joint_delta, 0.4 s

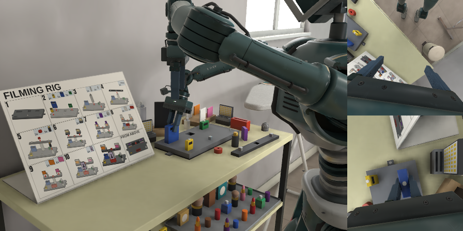R joints 97 71 -116 86 -68 55 -52, 489 -401 77, 20 31 -93, 84 -54 0, 21. L joints 114 12 -89 87 -67 97 -103, 416 -12 324, 0 0 -100, 0 100 0, 110. Torso joints 486. Base. Camera 296 927 534, 13 -95 -29, -99 -14 1

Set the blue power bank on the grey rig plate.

R499500500501500499500510 B500500500
